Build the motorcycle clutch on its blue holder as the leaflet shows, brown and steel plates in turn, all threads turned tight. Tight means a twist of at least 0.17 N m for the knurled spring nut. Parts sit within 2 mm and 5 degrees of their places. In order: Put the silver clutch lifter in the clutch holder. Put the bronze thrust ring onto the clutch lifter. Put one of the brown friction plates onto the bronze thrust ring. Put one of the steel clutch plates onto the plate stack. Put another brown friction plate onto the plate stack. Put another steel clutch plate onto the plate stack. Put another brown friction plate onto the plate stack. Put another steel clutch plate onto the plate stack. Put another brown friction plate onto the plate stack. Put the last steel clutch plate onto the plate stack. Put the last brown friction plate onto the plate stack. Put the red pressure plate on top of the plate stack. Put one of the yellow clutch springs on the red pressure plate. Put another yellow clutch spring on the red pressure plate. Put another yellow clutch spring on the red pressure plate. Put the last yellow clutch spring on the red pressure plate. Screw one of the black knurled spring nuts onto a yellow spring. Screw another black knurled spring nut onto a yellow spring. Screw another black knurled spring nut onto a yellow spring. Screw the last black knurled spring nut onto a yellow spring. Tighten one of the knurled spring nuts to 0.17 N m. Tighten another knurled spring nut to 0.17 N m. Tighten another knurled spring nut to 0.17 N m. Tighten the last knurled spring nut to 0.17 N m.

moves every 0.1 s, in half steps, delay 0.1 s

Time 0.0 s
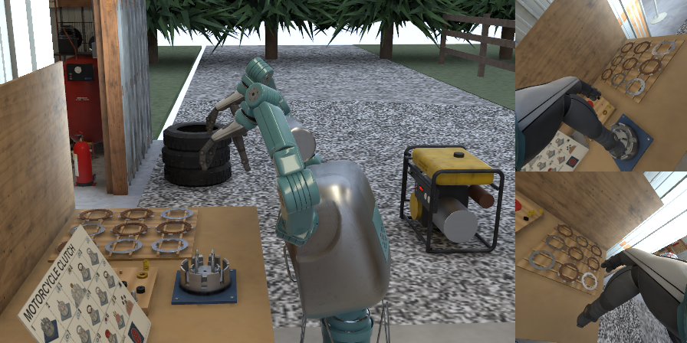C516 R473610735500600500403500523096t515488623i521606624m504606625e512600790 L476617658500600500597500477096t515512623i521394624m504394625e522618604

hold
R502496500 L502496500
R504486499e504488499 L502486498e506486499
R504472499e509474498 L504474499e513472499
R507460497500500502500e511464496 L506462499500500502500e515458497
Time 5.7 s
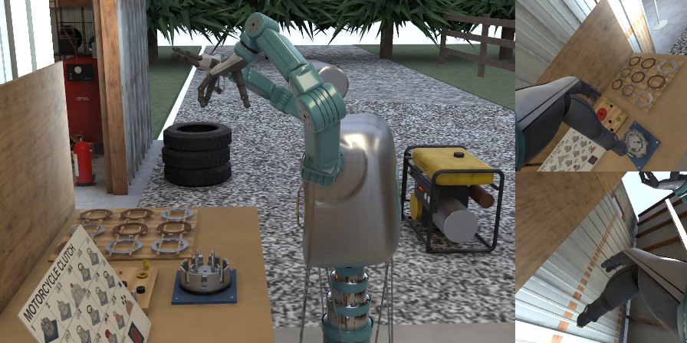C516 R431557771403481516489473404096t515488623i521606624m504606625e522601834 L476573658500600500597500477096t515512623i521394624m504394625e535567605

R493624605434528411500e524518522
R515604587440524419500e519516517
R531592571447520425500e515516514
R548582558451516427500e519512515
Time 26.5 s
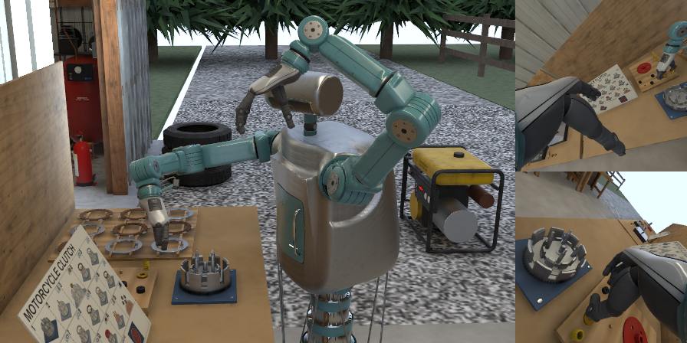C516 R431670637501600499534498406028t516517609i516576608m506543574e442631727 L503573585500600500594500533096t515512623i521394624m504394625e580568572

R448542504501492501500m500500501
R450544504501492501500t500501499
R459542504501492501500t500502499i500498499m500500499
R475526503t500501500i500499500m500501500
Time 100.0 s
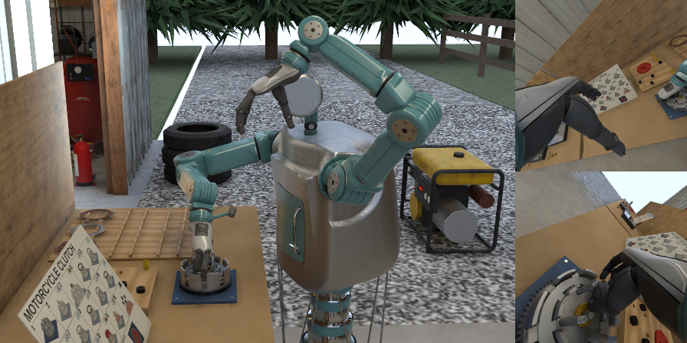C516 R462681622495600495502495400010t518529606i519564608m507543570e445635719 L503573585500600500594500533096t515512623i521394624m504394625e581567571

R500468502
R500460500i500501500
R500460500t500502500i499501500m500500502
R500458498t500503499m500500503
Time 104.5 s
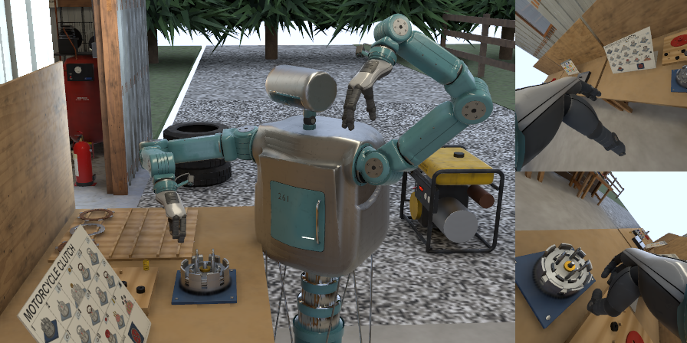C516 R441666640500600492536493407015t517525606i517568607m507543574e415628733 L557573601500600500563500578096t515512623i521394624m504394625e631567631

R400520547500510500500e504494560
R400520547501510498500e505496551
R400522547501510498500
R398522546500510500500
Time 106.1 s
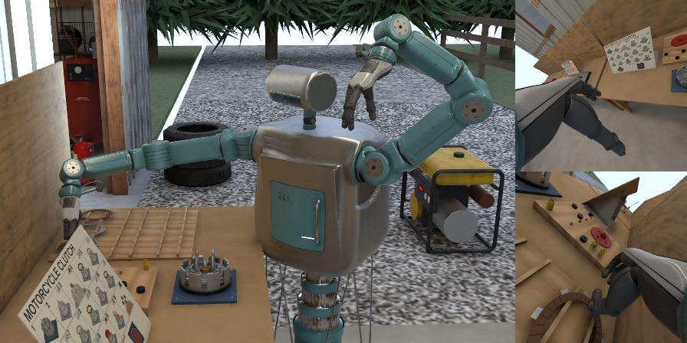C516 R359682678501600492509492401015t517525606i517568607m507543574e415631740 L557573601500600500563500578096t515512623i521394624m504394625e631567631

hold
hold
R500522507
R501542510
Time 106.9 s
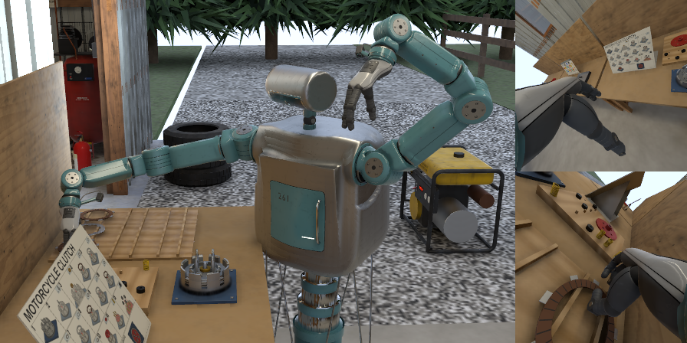C516 R359692680501600492508492401015t517525606i517568607m507543574e416635737 L557573601500600500563500578096t515512623i521394624m504394625e631567631

R500512500
hold
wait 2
Rt500505500i500495500
hold
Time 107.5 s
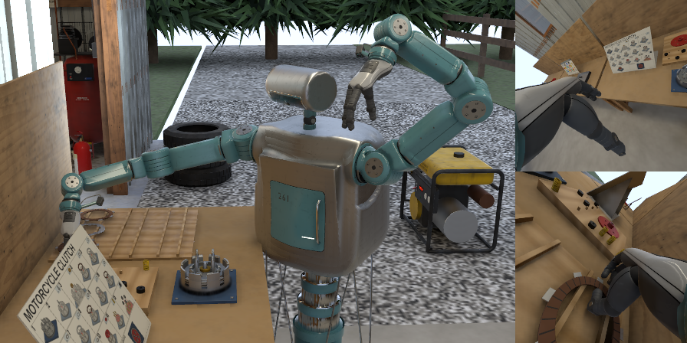C516 R359694680500600492508492401015t517525606i517568607m507543574e416636736 L557573601500600500563500578096t515512623i521394624m504394625e631567631

Ri500495500
Ri501495500
Rt501502500i501495500
Rt500500499i500498499
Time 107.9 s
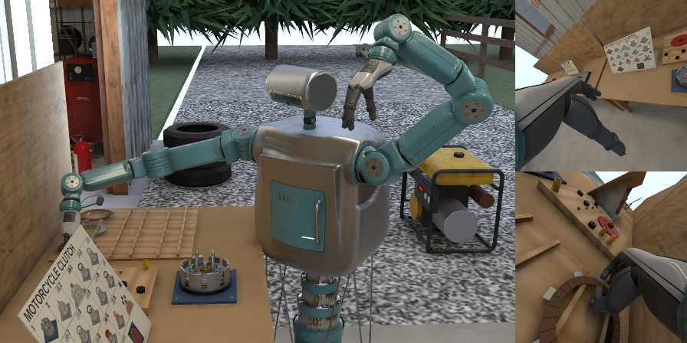C516 R359694680500600492508492401008t517530606i518563608m507543574e416636736 L557573601500600500563500578096t515512623i521394624m504394625e631567631

Rt501506497i501494496m500500497
Rt501511494i502490493
Rt501512495i502489494m500500497
Rt501512495i502487494m500500497
Rt501509497i502489495m500500497
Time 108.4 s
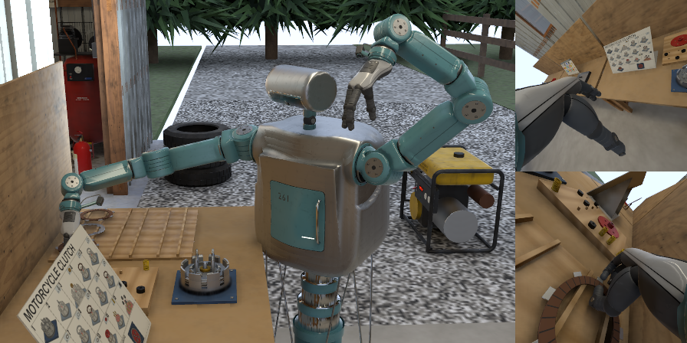C516 R359694680500600492508492401006t518532605i518561607m507543571e416636736 L557573601500600500563500578096t515512623i521394624m504394625e631567631

Rt500505499i501492497m500500497
Rt500502500i501494498m500500497
Rt500501500i501496498m500501499
R500492500
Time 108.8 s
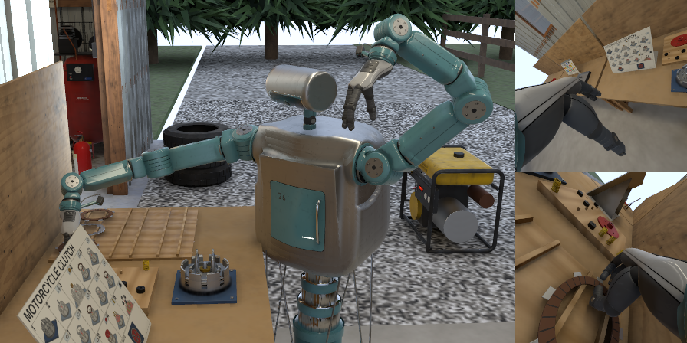C516 R359694680501600492508492401006t518532606i518562608m507543568e416636736 L557573601500600500563500578096t515512623i521394624m504394625e631567631

R503472499m500500502
R515456491
R536456478m500500502
R561464466t500502498e504478560
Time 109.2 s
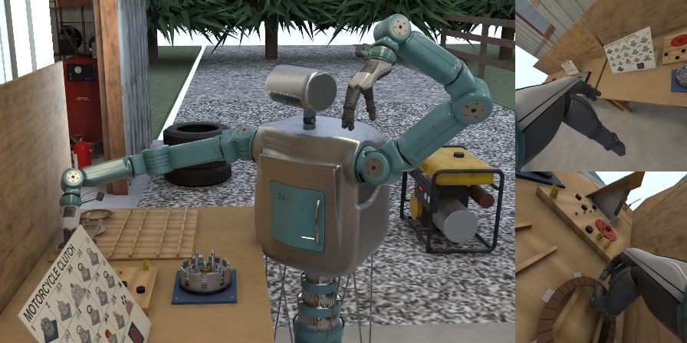C516 R360689679500600492508492401006t518531607i518561608m507544569e416634740 L557573601500600500563500578096t515512623i521394624m504394625e631567631

R581470453503502499500
R595474447
R599474443
R598474445501500498500
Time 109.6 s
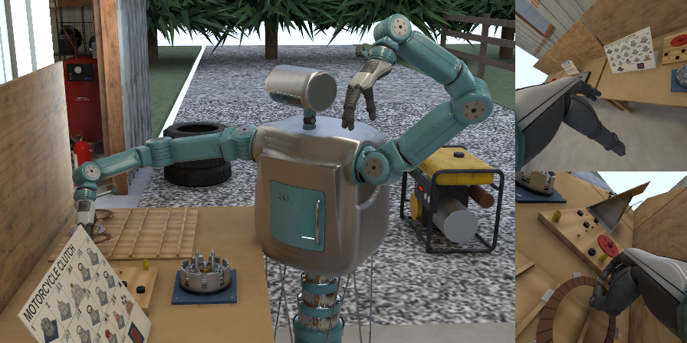C516 R376682670500600494507494400007t518531607i518561608m507544570e417630751 L557573601500600500563500578096t515512623i521394624m504394625e631567631

R597472444
R597472444501502498500
R597474444503502499500
R597474444e494492470
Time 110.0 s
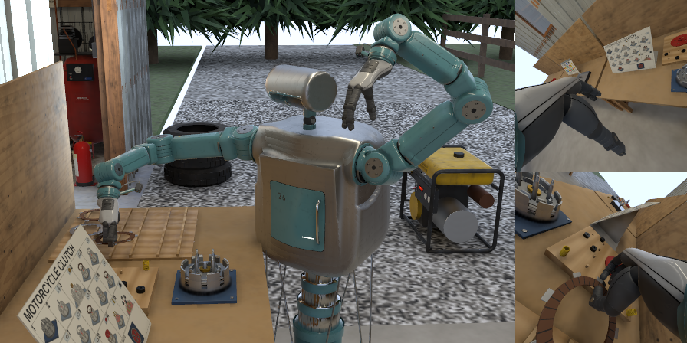C516 R396676658500600495507495400007t518531607i518561608m507544570e417629752 L557573601500600500563500578096t515512623i521394624m504394625e631567631

R597476444e492488461
R597478444501500498500
R597482444
R597482444503502499500
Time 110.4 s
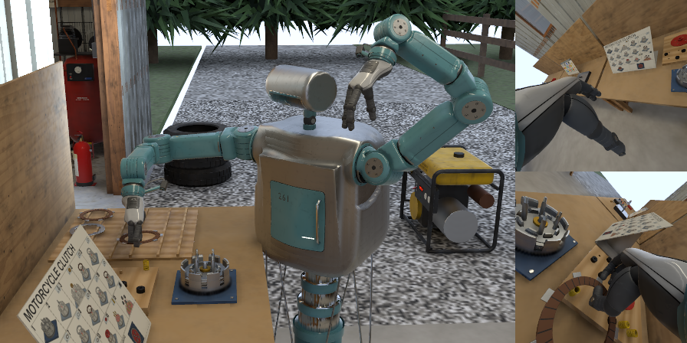C516 R417671647500600496506496400007t518531607i518561608m507544570e415627744 L557573601500600500563500578096t515512623i521394624m504394625e631567631

R599486443
R599490443
R598492442501502498500
R597494444503502499500e515496412
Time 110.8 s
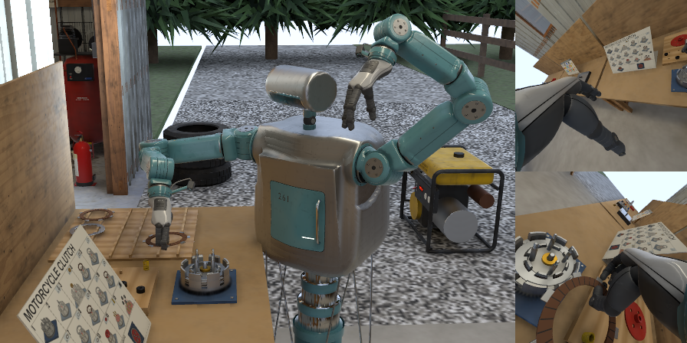C516 R438668635500600498506498400007t518531607i518561608m507544570e415628729 L557573601500600500563500578096t515512623i521394624m504394625e631567631

R596498446e521494411
R584500452
R567502463
R543500475500500500500
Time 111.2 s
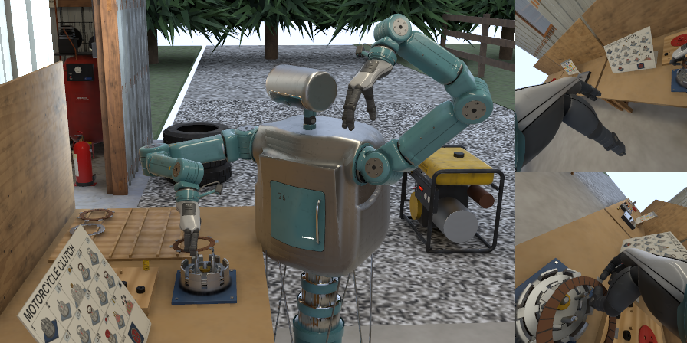C516 R457668623500600499505499400007t518531607i518561608m507544570e419627710 L557573601500600500563500578096t515512623i521394624m504394625e631567631

R518500490
hold
hold
hold
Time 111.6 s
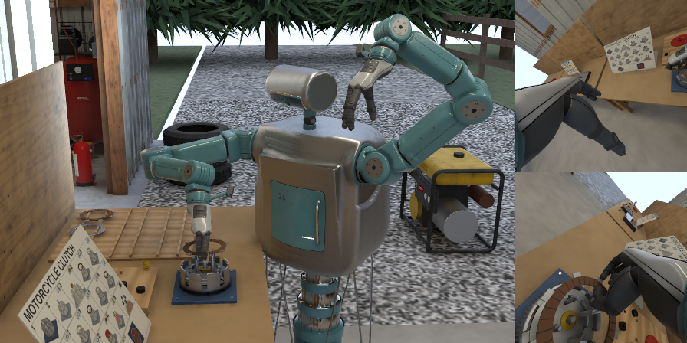C516 R463668620500600499504499400007t518531607i518561608m507544570e421628705 L557573601500600500563500578096t515512623i521394624m504394625e631567631

R498504499503506502500
R496508499506510506500
R494510501506512509500
R494512501504512508500
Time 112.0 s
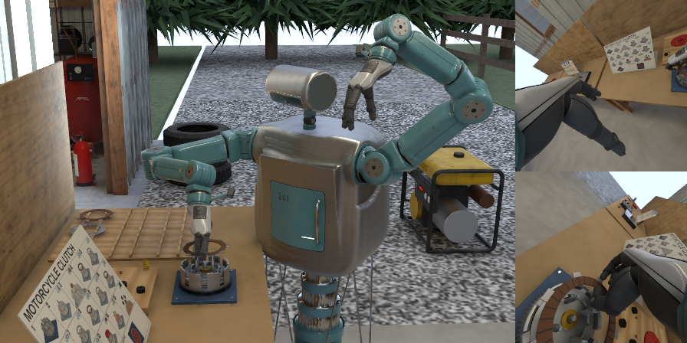C516 R462669620498600501501501400007t518531607i518561608m507544570e422627704 L557573601500600500563500578096t515512623i521394624m504394625e631567631

R496520502503508507500
R499532502504506505500
R500540500
R500542500
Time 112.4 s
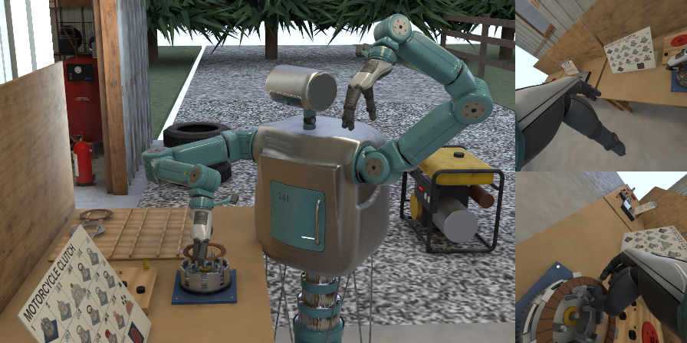C516 R461673621493600505494504400007t518531607i518561608m507544570e423629702 L557573601500600500563500578096t515512623i521394624m504394625e631567631

R499534502
R499526502
R500522500
R500518500
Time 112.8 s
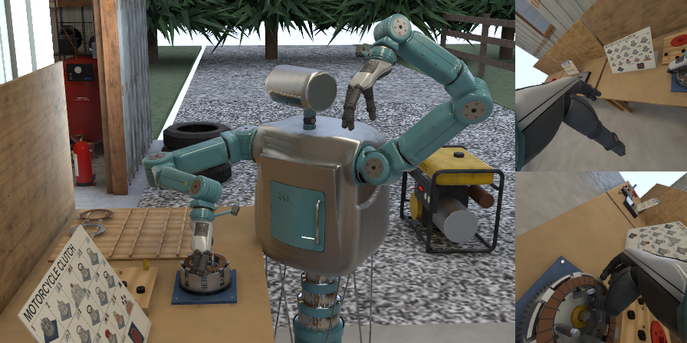C516 R461681621493600505494505400007t518531607i518561608m507544570e423633702 L557573601500600500563500578096t515512623i521394624m504394625e631567631

R500512500
hold
hold
hold
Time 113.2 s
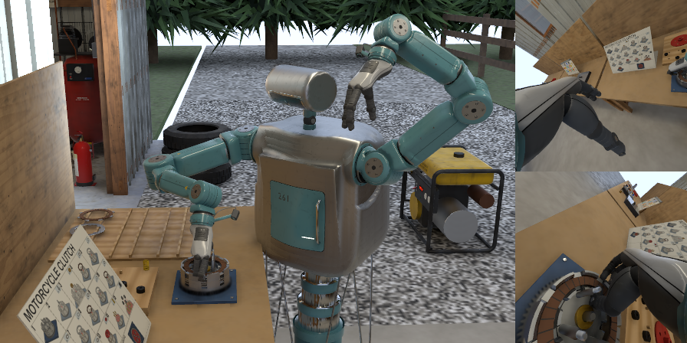C516 R461683621493600505494505400007t518531606i518562608m507544570e423634702 L557573601500600500563500578096t515512623i521394624m504394625e631567631

Rt500501499i500498499
Rt500501500i500499500
Rt500499500i500501500
Rt500498500i500502500
Rt500497501i500503500
Rt500497500
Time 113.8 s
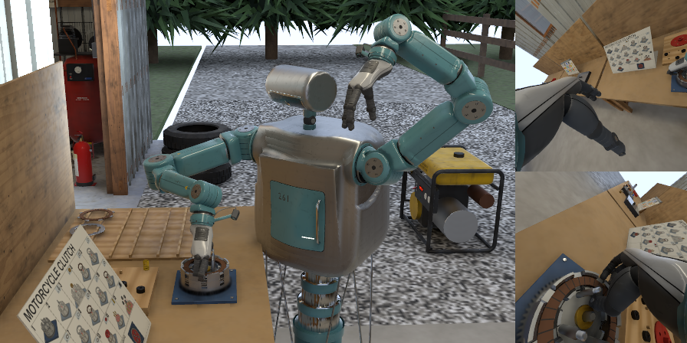C516 R461683621493600505494505400008t518530607i518563608m507544570e423634702 L557573601500600500563500578096t515512623i521394624m504394625e631567631

Rt500499500m500500502
Rt500500499m500500503
hold
Rm500500502
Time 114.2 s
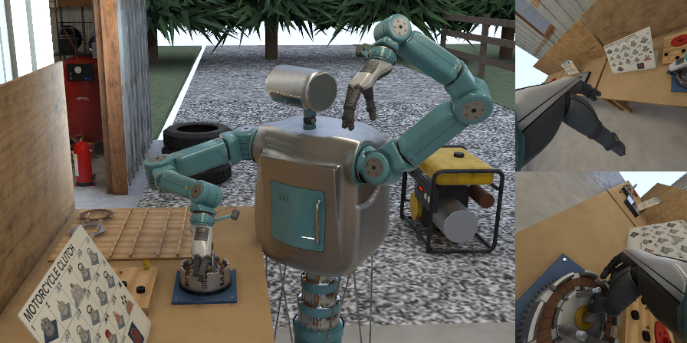C516 R461683621493600505494505400011t518528607i518565608m507544572e423634702 L557573601500600500563500578096t515512623i521394624m504394625e631567631

R500488500
R500468500m500500501e497476498
R500454500
R500450500
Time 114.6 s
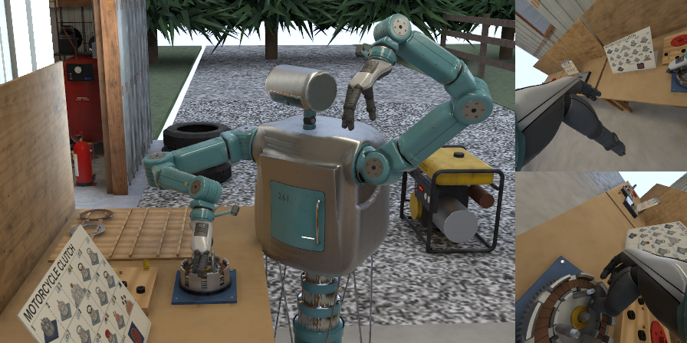C516 R461679621493600505494505400011t518528606i518565608m507544573e423632702 L557573601500600500563500578096t515512623i521394624m504394625e631567631

R494452506
R486456515498498499500
R467468531m500500501
R443482551497498501500
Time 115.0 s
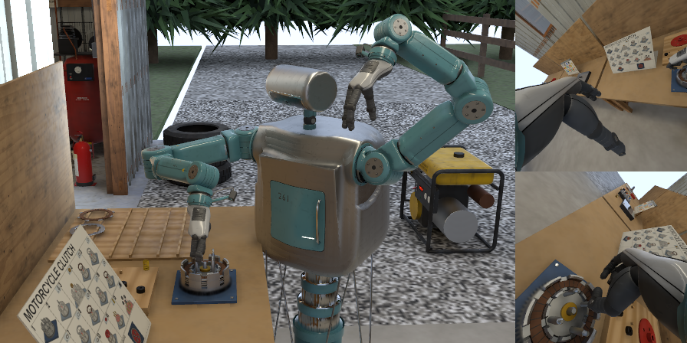C516 R459669623493600504494504400011t518528606i518565608m507544574e422627704 L557573601500600500563500578096t515512623i521394624m504394625e631567631

R424492568496498499500
R417498575495498497500e472494616
R418500578497496498500
R418504578497496498500
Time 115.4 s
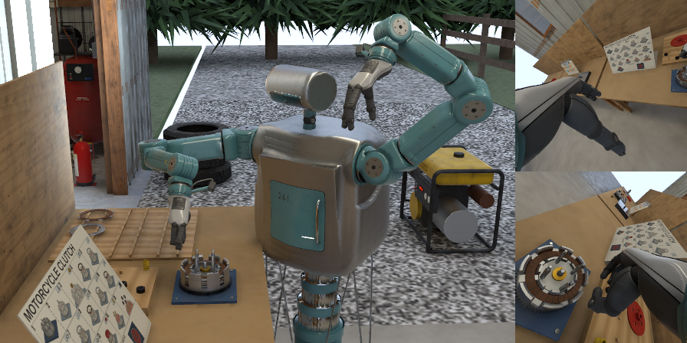C516 R443667637494600501496501400011t518528606i518565608m507544574e416626723 L557573601500600500563500578096t515512623i521394624m504394625e631567631

R416508577497498498500
R416510577497498498500
R416514577497496498500
R416516577496496499500
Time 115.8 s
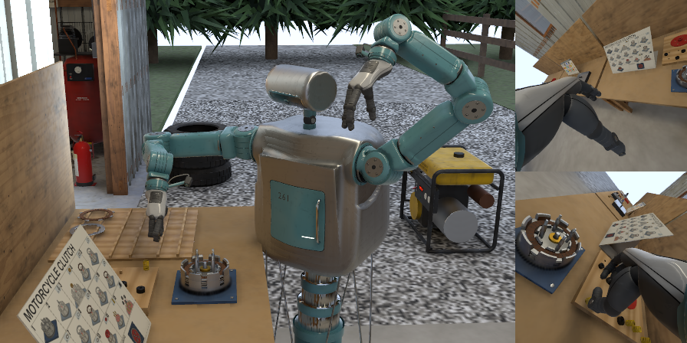C516 R426669653496600498498498400011t518528606i518565608m507544574e415625747 L557573601500600500563500578096t515512623i521394624m504394625e631567631

R416514577496498499500
R416514577497498498500
R416516577497496498500
R416516577496496499500
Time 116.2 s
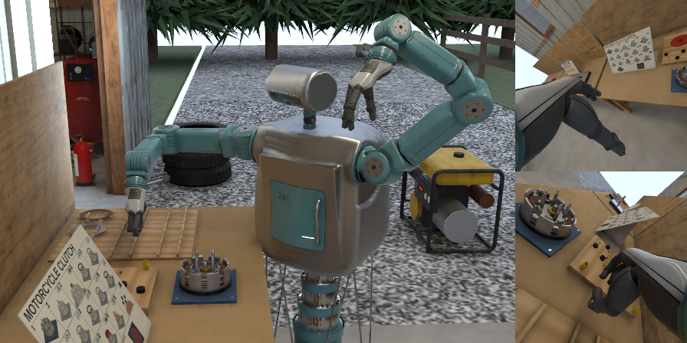C516 R408672669497600494500494400011t518528606i518565608m507544574e420623765 L557573601500600500563500578096t515512623i521394624m504394625e631567631

R416516577496498499500
R417514575496498499500
R417514575496496499500
R416516577497496498500
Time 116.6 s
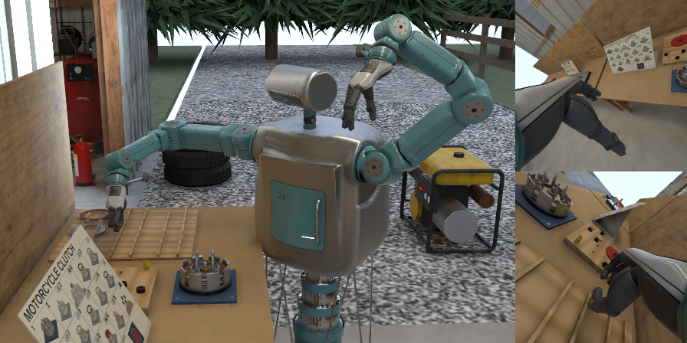C516 R390675685498600490502490400011t518528606i518565608m507544574e425621774 L557573601500600500563500578096t515512623i521394624m504394625e631567631

R418516578497496498500
R419516576496496499500
R417514575497496501500
R415516575497498501500
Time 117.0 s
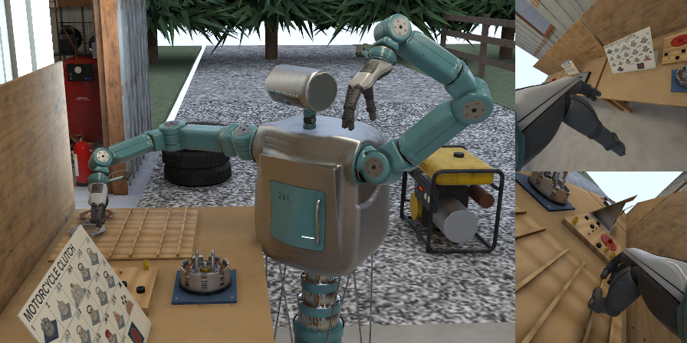C516 R373679702500599487504487401011t518528606i518565608m507544574e425622774 L557573601500600500563500578096t515512623i521394624m504394625e631567631

R422516571497498501500e474518452
R432512563498498499500e472518436
R450506544498498499500
R477506521
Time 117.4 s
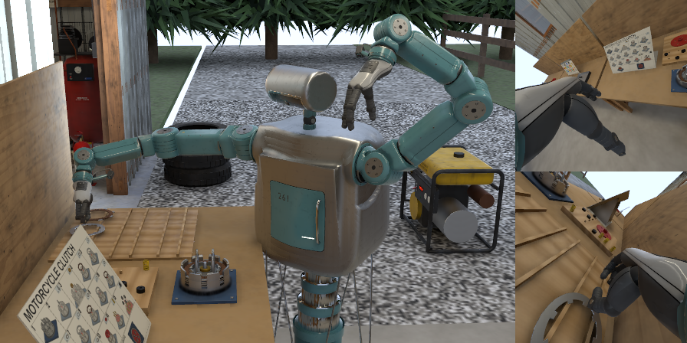C516 R358681716501599484506484401011t518528606i518565608m507544574e420626764 L557573601500600500563500578096t515512623i521394624m504394625e631567631

hold
R499500502
hold
R499510502t499498500i499502500
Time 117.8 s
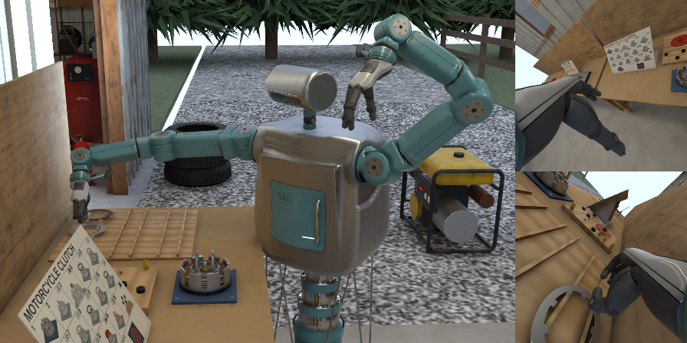C516 R356682717502599484507484401011t518528606i518565608m507544574e418627759 L557573601500600500563500578096t515512623i521394624m504394625e631567631

R498532499
R498546499502502501500t500499500
R500546500
R500538500
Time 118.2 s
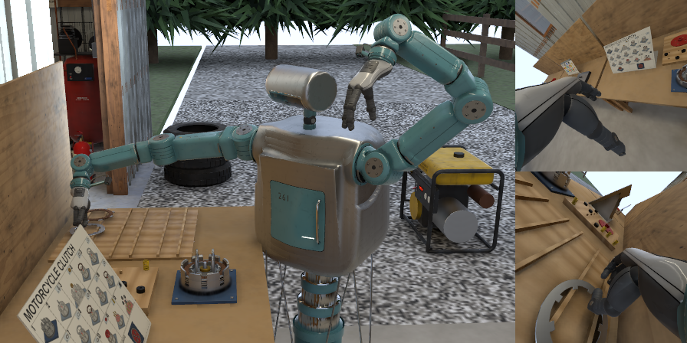C516 R356688717501599485506485401014t517526606i517567608m507544574e418630757 L557573601500600500563500578096t515512623i521394624m504394625e631567631

R500530500
R500520500
hold
hold
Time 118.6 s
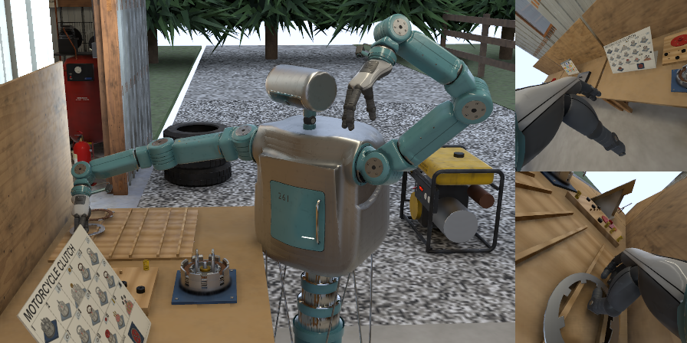C516 R356694717501599485506485401014t517527606i517567608m507544574e418633754 L557573601500600500563500578096t515512623i521394624m504394625e631567631

hold
Rt501505500i501495500
hold
Rt500504500i501495500
Rt500502500i501495500
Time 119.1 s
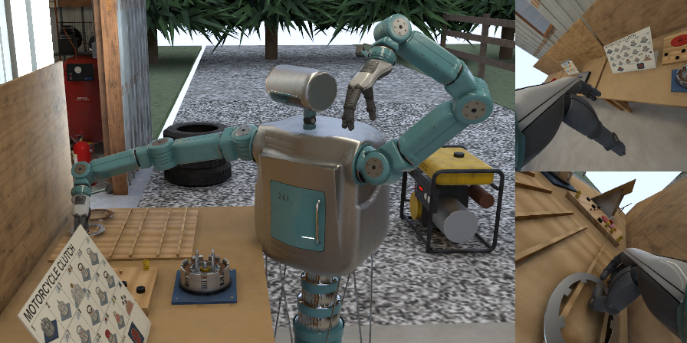C516 R356694717501599485506485401008t518530606i518563608m507544574e418633754 L557573601500600500563500578096t515512623i521394624m504394625e631567631

Ri500495500
Rt500499499i500498498
Rt500501498i500497497m500500498
Rt500504498i501496498m500500497
Rt500505499m500500497
Ri501495499m500500497
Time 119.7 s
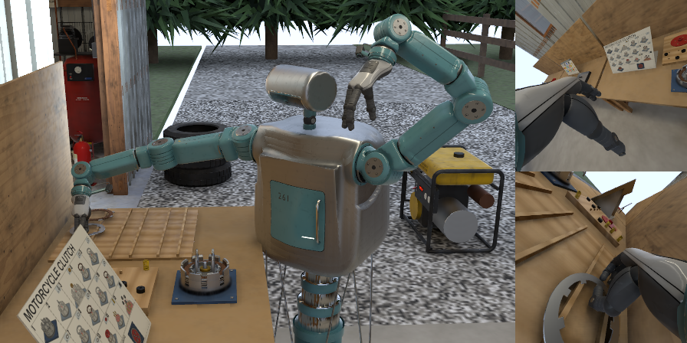C516 R356694717501599485506485401006t518531606i518560607m507544573e418633754 L557573601500600500563500578096t515512623i521394624m504394625e631567631

Rt500504499i501494498
Rt500505498i501493497m500500498
Ri501492496m500500498
Rt500506498i501491496
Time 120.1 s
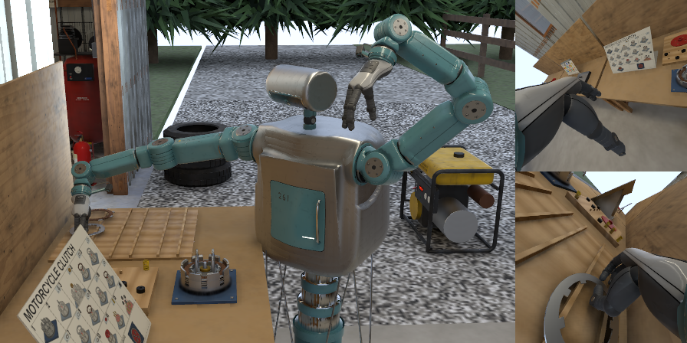C516 R356694717501599485506485401005t518532606i518560608m507544569e418633754 L557573601500600500563500578096t515512623i521394624m504394625e631567631

R500496500
R500482500t501507497i502490495m500500499
R503468495
R511462490t501509496i502490494m500500498
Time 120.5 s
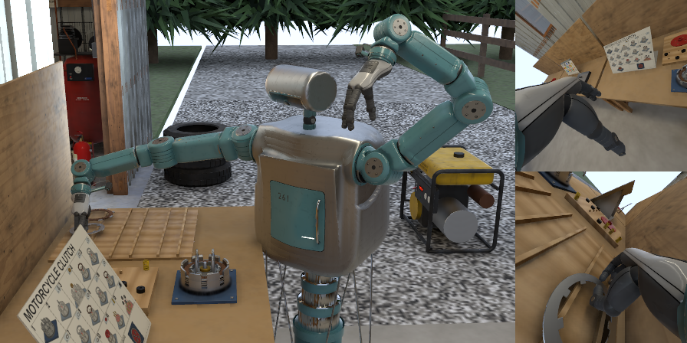C516 R356691717501599485506485401005t518532607i518560609m507544568e418632755 L557573601500600500563500578096t515512623i521394624m504394625e631567631

R524466478
R542474461
R562480445503500499500
R575480437
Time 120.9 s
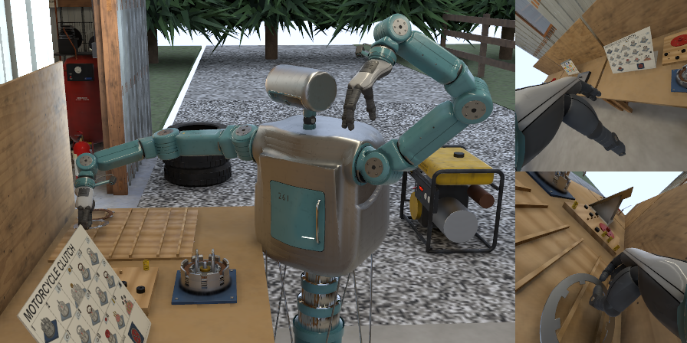C516 R362685711501599486506486401005t518532607i518559608m507544566e421627765 L557573601500600500563500578096t515512623i521394624m504394625e631567631

R581480428503500499500t500506496i501493496
R582480427503500499500t500503498i501496498m500500501
R582480427
R581478428503500499500t500503497m500500503
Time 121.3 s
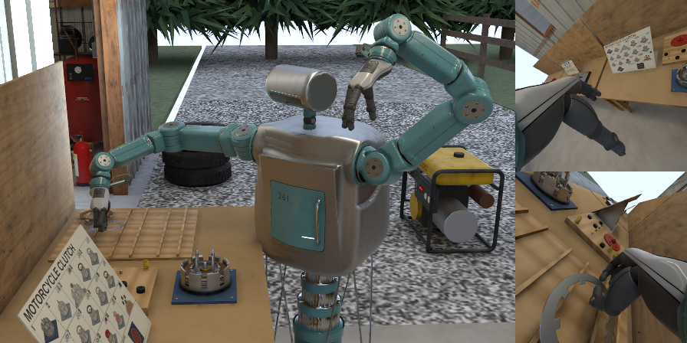C516 R379681696500599488505488401005t518532607i518560608m507544567e424623773 L557573601500600500563500578096t515512623i521394624m504394625e631567631

R582480427
R580480426503500499500
R581480428503500499500
R581480428503500499500
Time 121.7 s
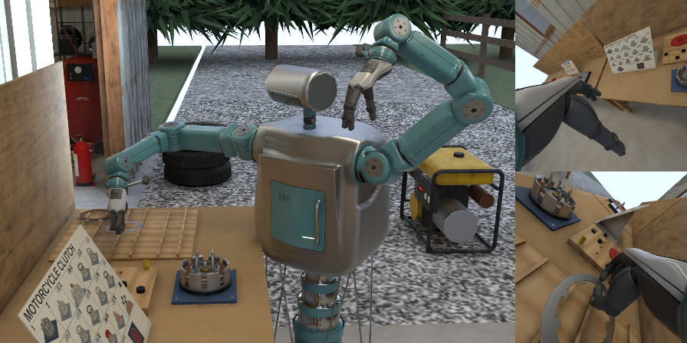C516 R396677681500600491505491401005t518532607i518560608m507544569e424622773 L557573601500600500563500578096t515512623i521394624m504394625e631567631

R581480428503500499500e480502461
R581480428503500499500
R579480427503500499500
R581484428504500498500
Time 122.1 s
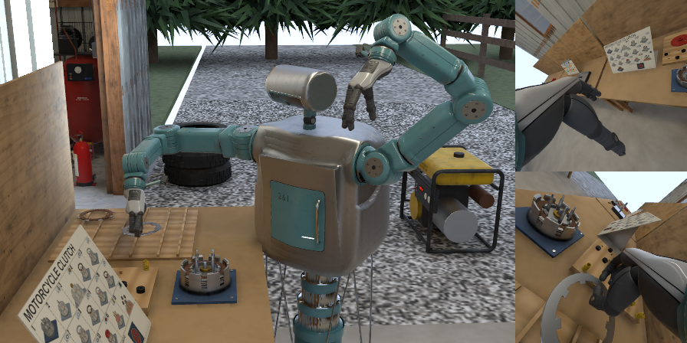C516 R413672666500600493505493400005t518532607i518560608m507544569e421623765 L557573601500600500563500578096t515512623i521394624m504394625e631567631

R581484428
R581484428503500499500
R581486428504500501500
R581490428
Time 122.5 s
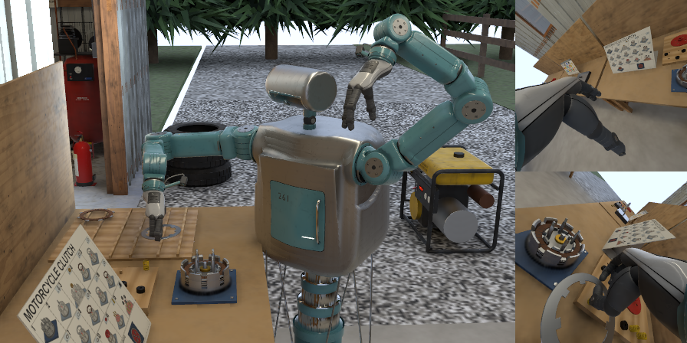C516 R430669651500600495505495400005t518532607i518560608m507544569e416626750 L557573601500600500563500578096t515512623i521394624m504394625e631567631

R582492427503500499500e495506401
R582494427503500499500e503498394
R581496428503502499500
R577500431503502499500
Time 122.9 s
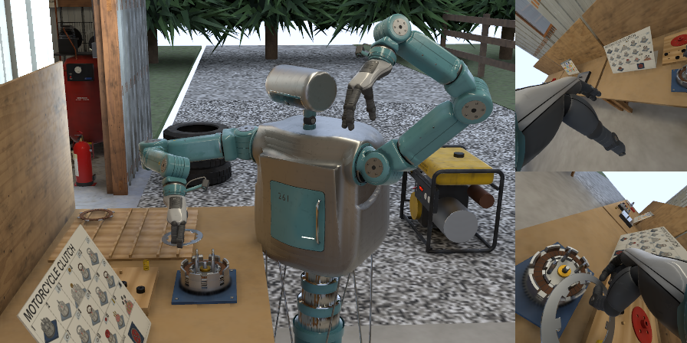C516 R447668635500600498505498400005t518532607i518560608m507544569e415627729 L557573601500600500563500578096t515512623i521394624m504394625e631567631

R569500438502500501500
R556500451502500501500
R537500469
R516500487
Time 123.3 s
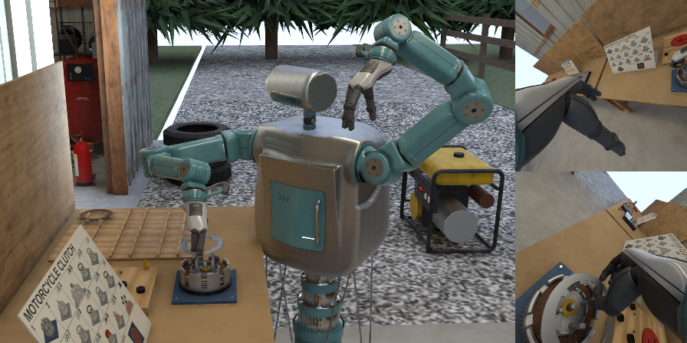C516 R461668623500600500505500400005t518532607i518560608m507544569e419628710 L557573601500600500563500578096t515512623i521394624m504394625e631567631

R502500497
hold
hold
R500506500497500505500
R500514500492500509500
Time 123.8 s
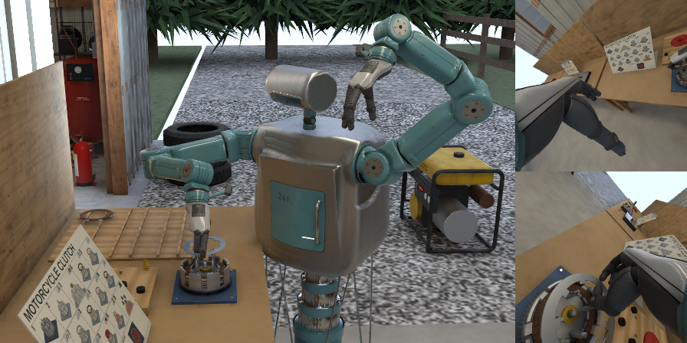C516 R462668622500600500504500400005t518532607i518560608m507544569e420628707 L557573601500600500563500578096t515512623i521394624m504394625e631567631

R500528500490500508500
R500540500494500506500
R500546500
R500540500e502516504
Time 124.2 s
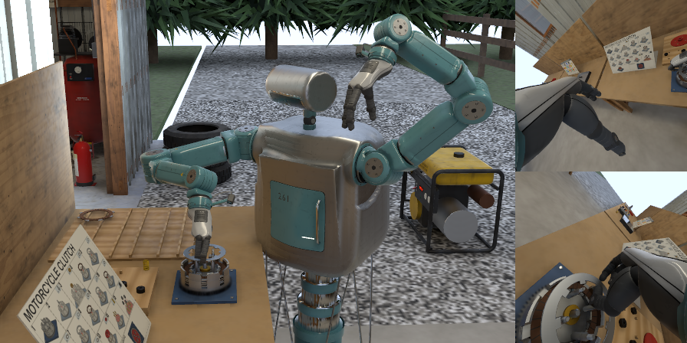C516 R462673622494600494505494400005t518532607i518560608m507544569e420632708 L557573601500600500563500578096t515512623i521394624m504394625e631567631

R500532500e501508503
R499524502
R500514500
R500506500
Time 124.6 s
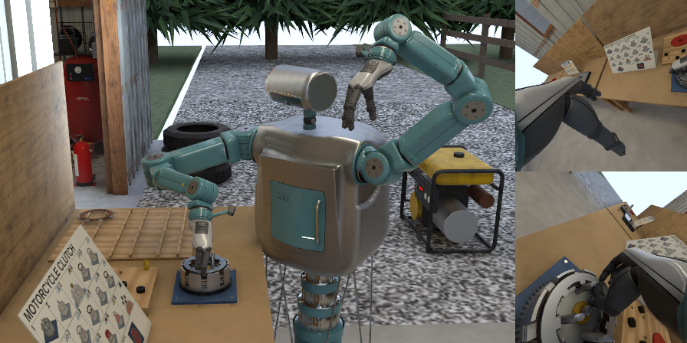C516 R462681622494600494505494400005t518532607i518560608m507544569e421634709 L557573601500600500563500578096t515512623i521394624m504394625e631567631

hold
hold
hold
Rt500502498i500497498
